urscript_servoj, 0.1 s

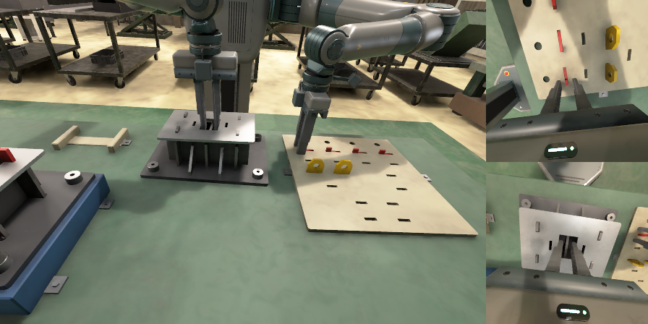R joints 100 19 -100 104 -83 79 -93, 553 -11 84, 0 3 -100, 4 100 3, 21. L joints 87 49 -95 120 85 -85 -19, 519 236 13, -1 0 -100, 100 0 -1, 28. Torso joints 642. Camera 1072 51 358, -80 4 -60, 1 100 6
servoj([1.7460, 0.3306, -1.7508, 1.8226, -1.4405, 1.3778, -1.6299]) # right
rq_move(213) # right
servoj([1.5159, 0.8570, -1.6562, 2.0869, 1.4801, -1.4757, -0.3364]) # left
rq_move(198) # left
set_torso([0.642])

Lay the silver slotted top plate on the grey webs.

servoj([1.7377, 0.3162, -1.7646, 1.8170, -1.4527, 1.3849, -1.6211]) # right
rq_move(154) # right
servoj([1.5155, 0.8572, -1.6564, 2.0882, 1.4792, -1.4754, -0.3352]) # left
